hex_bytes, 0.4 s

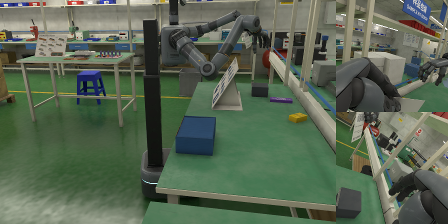R 550 266 1784, 16 97 18, 67 -24 70, 75, tips 16 1 124, 28 92 125, 6 92 125, -17 92 121. L 570 201 2142, -32 58 -75, -76 32 56, 0, tips 17 -40 124, 24 -52 125, 6 -54 124, -13 -52 121. Base. Camera 1413, -1 35 94, 100 2 0

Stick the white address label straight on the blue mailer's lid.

800800800800800800377800800800800800800800800800800800800802802806800800800FFF8008008008008008008008008008008008007D6800826
